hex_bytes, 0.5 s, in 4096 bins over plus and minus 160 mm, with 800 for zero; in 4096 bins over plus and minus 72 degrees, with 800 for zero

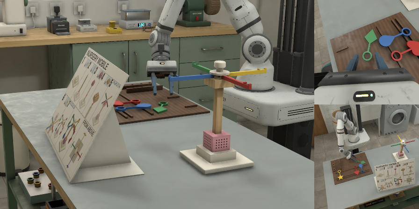R 28 481 1887, 7 76 -64, -99 -1 -11, 50. Base. Camera 1338, 0 27 96, 100 -1 0

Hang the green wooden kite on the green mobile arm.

79780395F8008008008B9800800800
